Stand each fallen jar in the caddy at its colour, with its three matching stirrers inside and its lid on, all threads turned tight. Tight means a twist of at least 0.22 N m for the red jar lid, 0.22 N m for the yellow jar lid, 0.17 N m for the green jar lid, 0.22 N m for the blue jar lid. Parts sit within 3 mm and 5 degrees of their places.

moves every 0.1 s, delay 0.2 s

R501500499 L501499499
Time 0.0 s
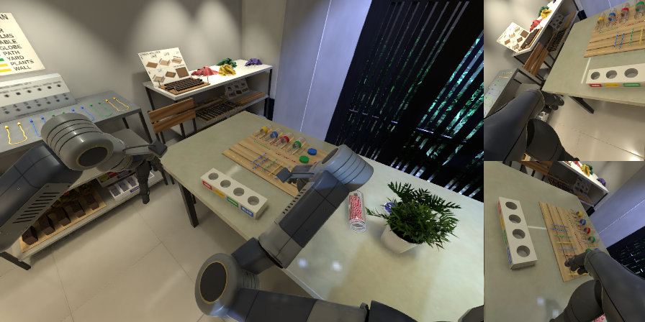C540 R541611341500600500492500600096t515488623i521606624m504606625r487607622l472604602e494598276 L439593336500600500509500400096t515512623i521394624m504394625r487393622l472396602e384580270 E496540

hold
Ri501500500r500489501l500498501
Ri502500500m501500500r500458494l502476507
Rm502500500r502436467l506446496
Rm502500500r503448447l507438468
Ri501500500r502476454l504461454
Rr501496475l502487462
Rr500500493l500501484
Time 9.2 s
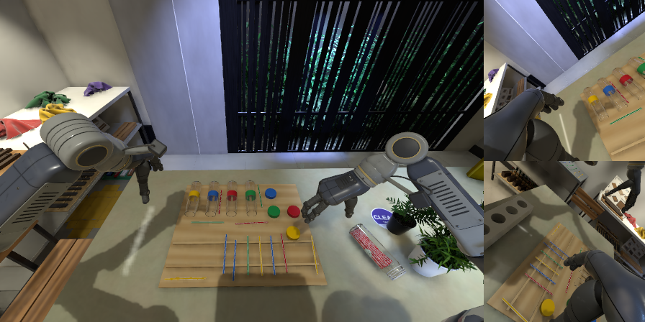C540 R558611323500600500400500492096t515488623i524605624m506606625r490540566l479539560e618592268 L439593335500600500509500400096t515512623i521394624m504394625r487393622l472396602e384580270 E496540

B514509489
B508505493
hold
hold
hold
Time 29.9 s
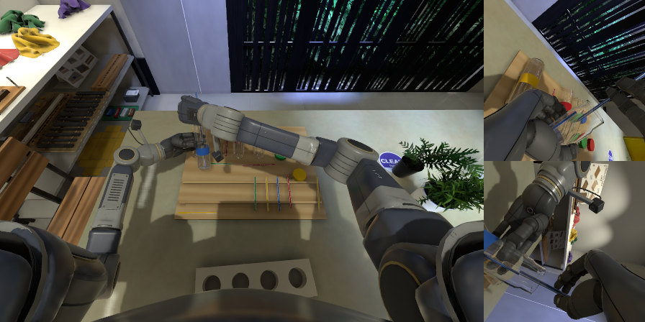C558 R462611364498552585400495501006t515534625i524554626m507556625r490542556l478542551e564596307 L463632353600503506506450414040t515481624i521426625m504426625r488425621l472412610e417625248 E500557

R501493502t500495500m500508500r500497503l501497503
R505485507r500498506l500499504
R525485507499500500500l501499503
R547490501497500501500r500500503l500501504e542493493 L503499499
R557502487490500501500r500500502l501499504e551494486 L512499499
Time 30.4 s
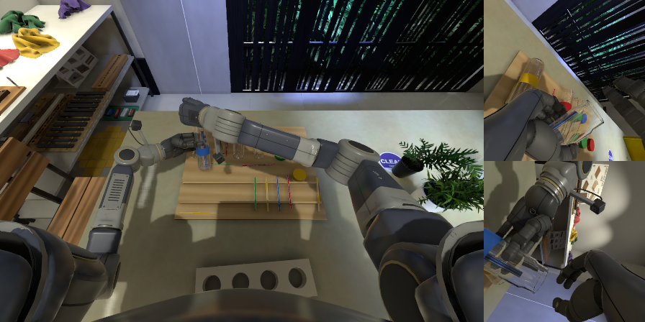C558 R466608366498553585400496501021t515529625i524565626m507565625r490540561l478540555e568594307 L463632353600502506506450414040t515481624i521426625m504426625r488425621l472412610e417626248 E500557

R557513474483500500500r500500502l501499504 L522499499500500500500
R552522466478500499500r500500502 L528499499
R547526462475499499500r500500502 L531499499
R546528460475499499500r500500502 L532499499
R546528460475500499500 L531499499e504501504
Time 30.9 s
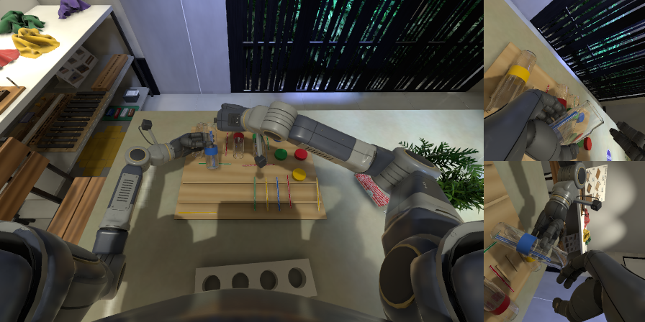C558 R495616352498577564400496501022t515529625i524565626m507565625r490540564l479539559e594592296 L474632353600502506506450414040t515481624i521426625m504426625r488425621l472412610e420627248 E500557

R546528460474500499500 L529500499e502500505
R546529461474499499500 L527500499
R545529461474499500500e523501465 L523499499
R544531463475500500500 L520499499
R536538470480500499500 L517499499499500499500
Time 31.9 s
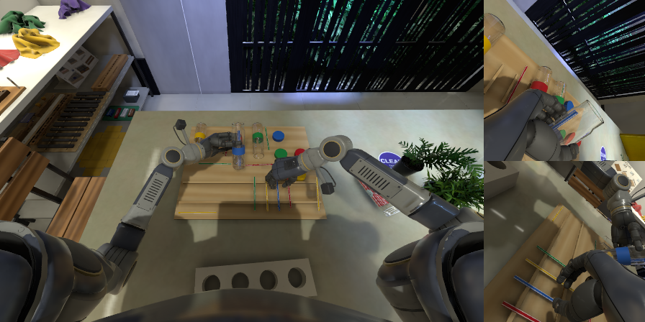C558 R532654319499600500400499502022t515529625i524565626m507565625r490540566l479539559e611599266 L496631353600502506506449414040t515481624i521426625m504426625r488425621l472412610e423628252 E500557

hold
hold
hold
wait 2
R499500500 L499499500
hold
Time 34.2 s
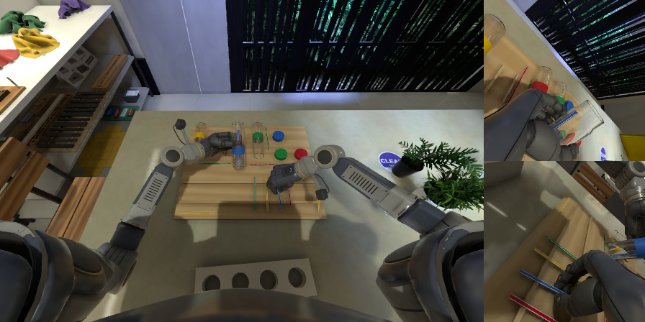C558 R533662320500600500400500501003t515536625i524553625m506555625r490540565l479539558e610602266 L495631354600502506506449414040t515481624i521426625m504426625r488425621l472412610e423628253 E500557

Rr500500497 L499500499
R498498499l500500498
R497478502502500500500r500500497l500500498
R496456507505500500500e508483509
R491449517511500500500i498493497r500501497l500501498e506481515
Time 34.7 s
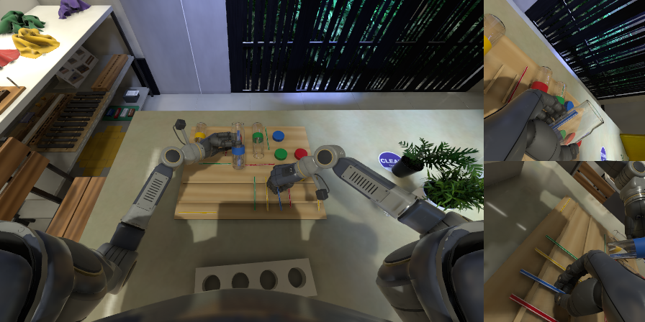C558 R533661320500600500400500501002t515538625i524553626m506555625r490540561l479539555e610600266 L495631354600502506506449414040t515481624i521426625m504426625r488425621l472412610e423628252 E500557

R486450528517500500500e502484518
R482453535520500501500e498487521
R481456538522500501500r500501499l500501499e496489522
R481457539523501501500e494490522
R481456539524501501500
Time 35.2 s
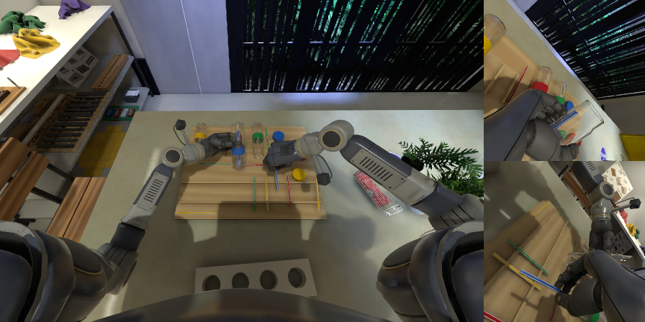C558 R526634335499596528400499501002t514538625i523553626m506555625r490541558l479540552e611592276 L495632354600502506506449414040t515481624i521426625m504426625r488425621l472412610e423628252 E500557

R482457539524501500500r499501499l500501499
R482458539524500500500
R482458540524500501500
R480460539523501501500
R472467532520501500500
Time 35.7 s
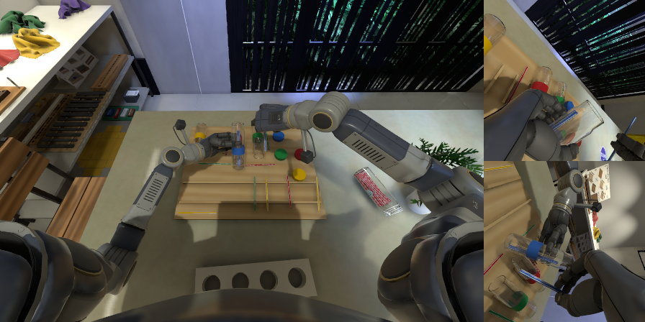C558 R516612356498578563400497501002t514538625i523553626m506555625r490542556l478542551e607588286 L495632354600502506506450414040t515481624i521426625m504426625r488425621l472412610e423628252 E500557

R464477524517500500500
R462491511511500501500
R466503499e475509514
R480505496
hold
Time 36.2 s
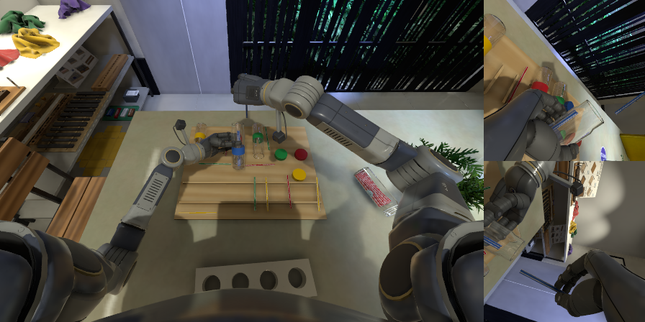C558 R498597372497553585400495500002t514538625i523553626m506555625r490542556l478542551e591590299 L495632353600502506506449414040t515481624i521426625m504426625r488425621l472412610e423628252 E500557

hold
hold
hold
hold
hold
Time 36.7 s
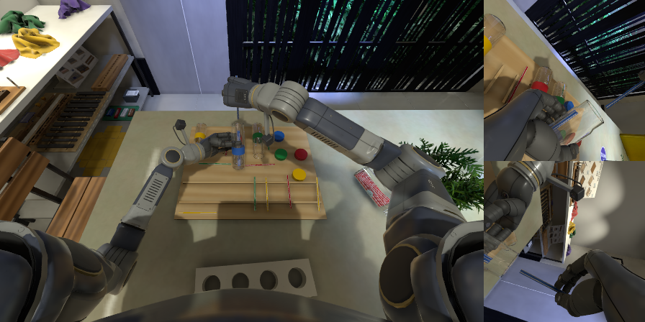C558 R494598371498552585400495501002t514538625i523553626m506555625r490542556l478542551e590590300 L495632353600502506506449414040t515481624i521426625m504426625r488425621l472412610e423628252 E500557

R500500498
hold
hold
hold
R499517493t501506498i499497499m500498499
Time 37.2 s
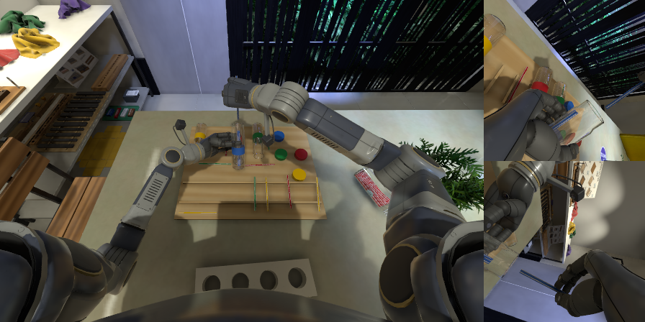C558 R495598371498552585400495500002t514538625i523553626m506555625r490542556l478542551e590590300 L495632353600502506506449414040t515481624i521426625m504426625r488425621l472412610e423628252 E500557

R498534486t500499500i500499500m500499500
R498534483t500498500i500502500m500501500
R499525484t500498500i500503500m500503500
R500514490t500497500i500504500m500505500
Rt500493500i500509500m500508500r500499502l500499501
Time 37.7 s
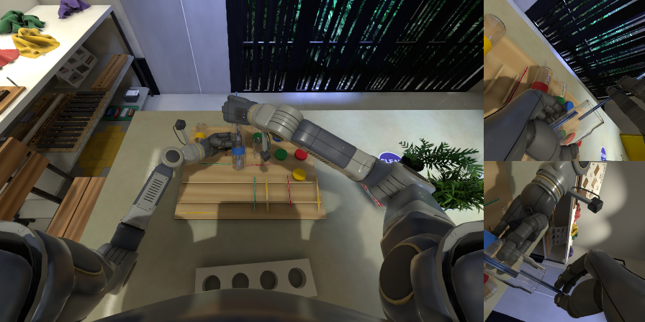C558 R494610366498552585400495500005t514535625i524554626m506556625r490542556l478542551e590599294 L495632353600502506506449414040t515481624i521426625m504426625r488425621l472412610e423628252 E500557

R500492503t501486499i500515499m500515500r501497503l501498505
R504484508t501480499i500518499m500521500r500499506l500499503
R523484508t501476500i500525500m500523501l501499506
R543488507499501500500m500517500r500500503l500499504 L500497499
R551495508495506503500t500490500i500512500r500500502 L500488499501500501500
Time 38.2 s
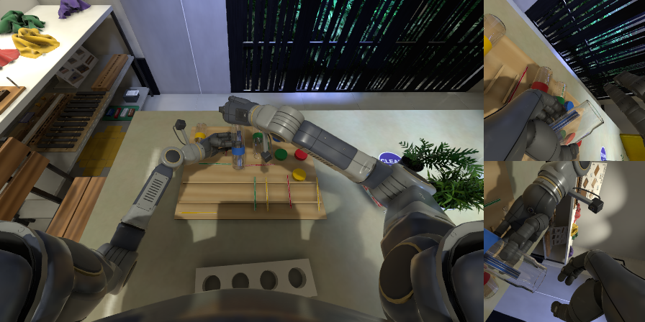C558 R498608367498552585400495501048t515515624i524576625m506580625r490540562l478540555e594598292 L496632353600501506506449414040t515481624i521426625m504426625r488425621l472412610e424628252 E500557

R549503511489511506500r500500502e522489486 L499477501502500501500
R536512513484515508500r500500502l501500501 L497470502503500500500m500512497r500506499
R523519514481518510500r500500502l501500501 L496467503503500500500e487492512
R517522514480520511500r500500502 L496464503503500500500e486490514
R517522513480520510500 L497464502503500499500e487491514
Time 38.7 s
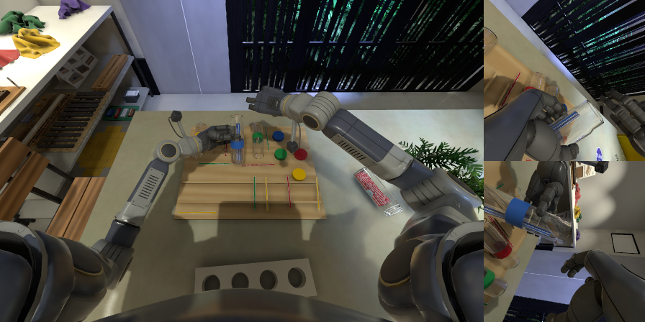C558 R519610373506568573403487520068t515505624i524588625m506589625r490540564l479539559e602593287 L494621355600502506506452412040t515481624i521426625m504426625r487425621l472412610e420626255 E500557

R519521512480520510500 L498464502503500499500
R520521513480520511500 L498464502503500500500
R519522514480519511500 L497467502503500500500
R519523513480519510500 L497471502503500500500
R520524513481519510500 L498473501
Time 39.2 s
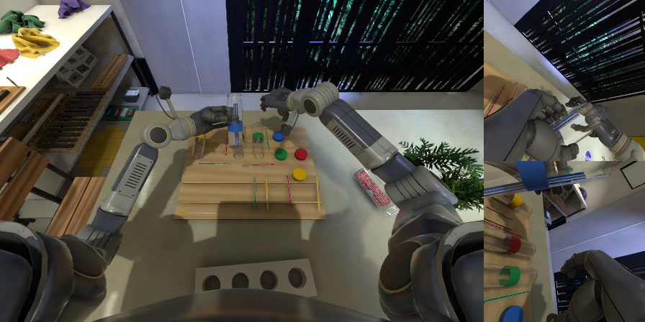C558 R531625381511594533424486564068t515505624i524588625m506589625r490540566l479539559e596597291 L493600357600502506506457410040t515481624i521426625m504426625r487425621l472412610e413620263 E500557

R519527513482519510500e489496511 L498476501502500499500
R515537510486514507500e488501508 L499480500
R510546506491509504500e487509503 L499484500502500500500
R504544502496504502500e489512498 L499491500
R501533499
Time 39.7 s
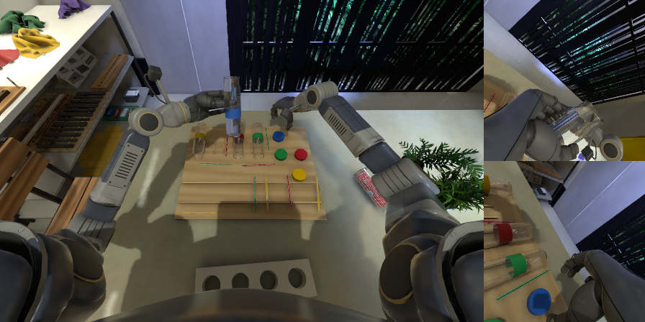C558 R539645386501600501448500585068t515505624i524588625m506589625r490540566l479539559e589598295 L492589357600502506506461408040t515481624i521426625m504426625r487425621l472412610e409616268 E500557

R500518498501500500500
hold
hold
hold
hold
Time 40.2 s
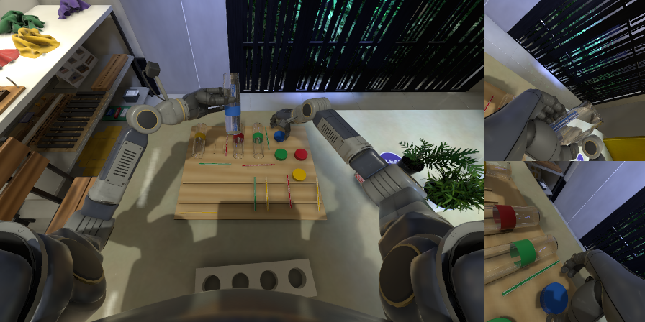C558 R539655386500600500448500586068t515505624i524588625m506589625r490540566l479539559e587601294 L492588358600501506506461408040t515481624i521426625m504426625r487425621l472412610e409616269 E500557

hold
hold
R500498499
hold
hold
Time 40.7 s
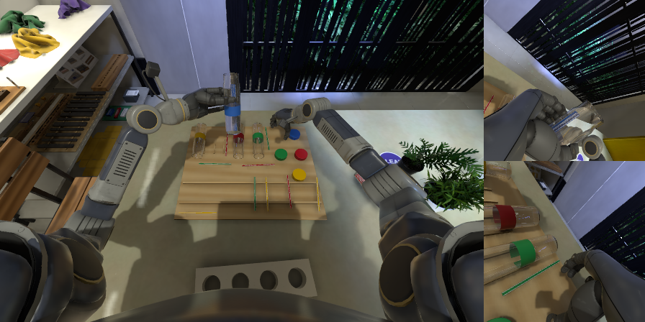C558 R539654386500600500448500586068t515505624i524588625m506589625r490540566l479539559e587601294 L492588358600501506506461408040t515481624i521426625m504426625r487425621l472412610e409616269 E500557

hold
R519499502500495500500
R538499505500489500500
R543499506500488501500
R536499504500490501500
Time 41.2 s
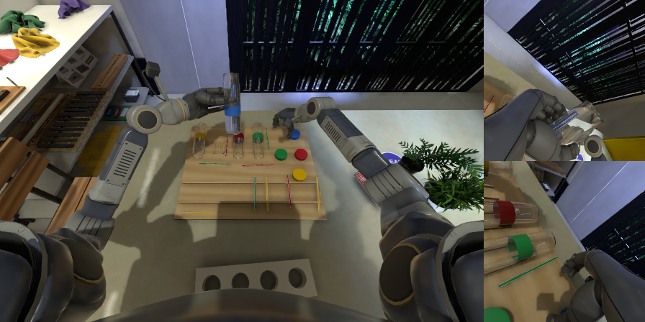C558 R548654387501600500442500581068t515505624i524588625m506589625r490540566l479539559e589600294 L492588358600501506506461408040t515481624i521426625m504426625r487425621l472412610e410616269 E500557

R520499501
R506499500
hold
hold
R500509498500499499500t500505500i500496500m500496500
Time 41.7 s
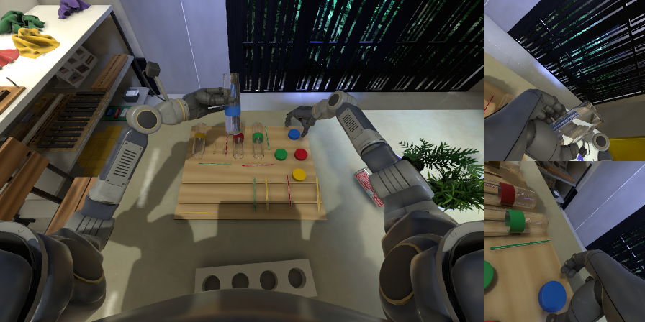C558 R557654389499600500435499576068t515505624i524588625m506589625r490540566l479539559e589598295 L492588358600501506506461408040t515481624i521426625m504426625r487425621l472412610e409616269 E500557

R500518498i500495500m500495500
R500518498t500505500i500495500m500495500
R500511499t500505500i500495500m500495500
R499505499t500505500i500495500m500495500
Ri500495500m500495500
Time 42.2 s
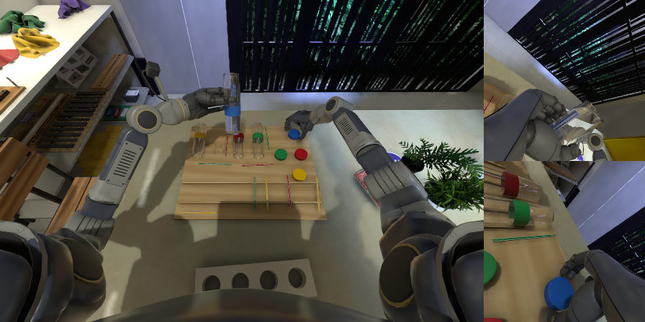C558 R557661388500600500434500575057t515511624i524583625m506583625r490540566l479539559e587600295 L492588358600501506506461408040t515481624i521426625m504426625r487425621l472412610e409616269 E500557

Rt500504500i500495500m500495500
Rt500504500i500495500m500495500
Rt500499500i500495500m500498500
Rt499500500i501500500
Rt501515498i499494499m500494498r500500499l500500499
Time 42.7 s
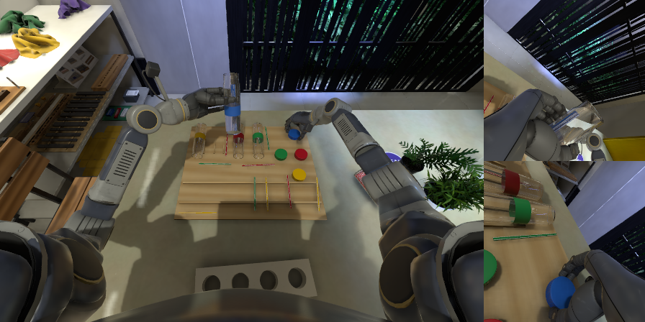C558 R557662389500600500434500575048t515514624i524576625m506577625r490540566l479539559e587600295 L492588358600501506506461408040t515481624i521426625m504426625r487425621l472412610e409616269 E500557

Rt502530493i499488497m500487496r500500497l500500497
Rt504540488i498481495m500482494 Lt501464489i500522494r501506499
Rt503537489r500500497
Rt503538488i498480495m500480494r500500497l501501498
Rl501501498
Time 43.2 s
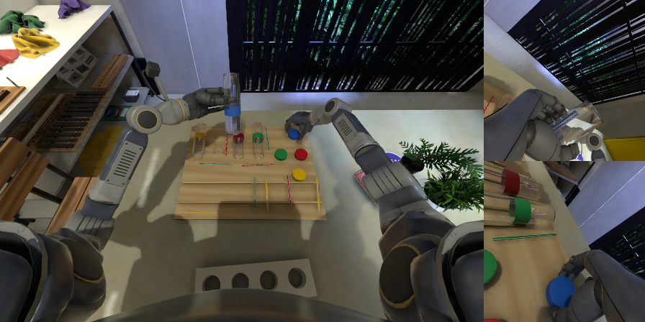C558 R557662389500600500434500575043t515517624i524575625m506577625r490540563l479539557e587600295 L492588358600501506506461408040t515481624i521426625m504426625r488425621l472412610e409616269 E500557

R500495498r500500497l501501498 L501499498
R500473497500498500500r500500497l500500498e510490501 L506499499
R499451493500494500500e517484501 L511499499
R498442484500486500500r500501497l500500498e518482500 L515499498
R497444474499477500500e516483499 L517499498
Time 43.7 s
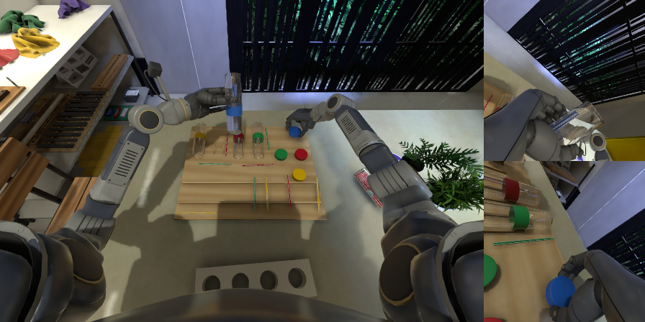C558 R557651387500600500431500572043t515517624i525574625m506576625r490540559l479540553e591597294 L494588358600501506506461408040t515482624i521427625m504426625r488425621l472412610e410616270 E500557

R496452468499471500500e513484500 L518499499
R496460465499469500500t504538488r500501499l500501499e510486501 L517499500
R496463465499468500500e507485503 L516499499499499500500
R495464465499468501500e505484505 L514499499
R495464464499468501500r499501499l500501499 L513498499
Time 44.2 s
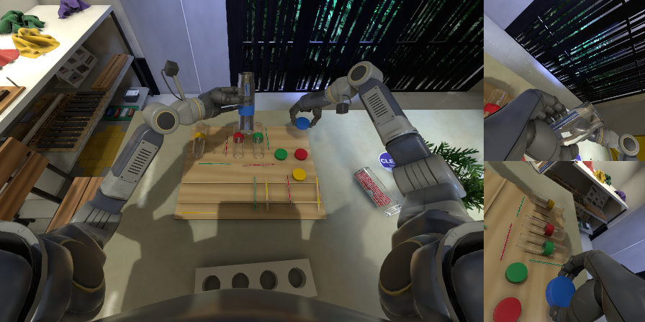C558 R556628373501600500406501535043t515517624i525574625m506576625r490541557l478541552e598590293 L503588358600501506506461408040t515482624i521427625m504426625r488425621l472412610e412615274 E500557

R495464465499468500500 L512498499
R495465467499469500500 L511499499e503497507
R495468469499471500500e502479508 L510499499e502497506
R496474474499476501500e504477506 L509499499
R498480480499482501500e504479504 L508499499
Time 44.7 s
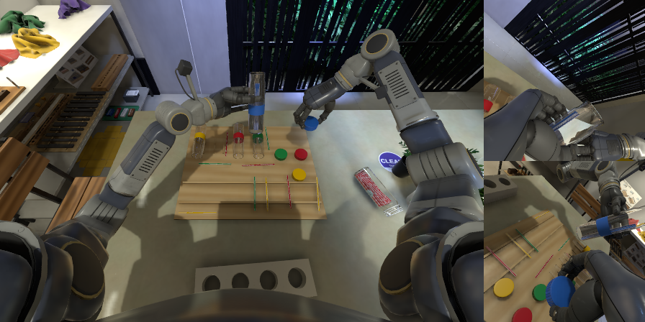C558 R554607353501600501404501472043t515517624i525574625m506576625r490542556l478542551e601580296 L511587358600501507507460408040t515482624i521427625m504426625r488425621l472412610e415614278 E500557

R499489489499490500500e502487502
R499496496
Lt503463488
Rt505538487i496480495r500501500
hold
